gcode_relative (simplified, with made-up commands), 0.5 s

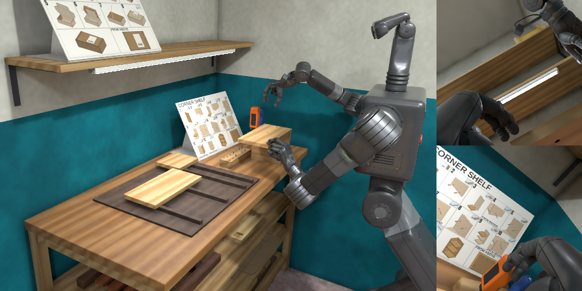R 551 -411 285, 24 -8 -97, 93 -29 25, 46, tips 15 17 124, 24 80 126, 6 76 125, -10 40 66, -22 39 60. L 455 -172 140, 97 -22 2, 2 -1 -100, 26, tips 15 -26 124, 24 -67 125, 6 -67 125, -10 -41 66, -21 -39 60. Base. Camera -50 1296 689, 43 -84 -34, -88 -47 3

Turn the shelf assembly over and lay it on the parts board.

T1 G91 G1 X-69.5 Y27.1 Z-26.3 A-3.6 B-17.6 C2.8 S29.7
T1 M100 (thumb) 0.0 3.1 0.0
T1 M100 (index) 0.0 -3.2 0.1
T1 M100 (middle) 0.0 -0.8 0.0
T1 M100 (ring) 0.0 -0.1 -0.9
T1 M100 (little) 1.1 -0.4 0.3
T2 G91 G1 X-0.5 Y0.1 Z0.3 A0.0 B0.0 C0.0 S25.9
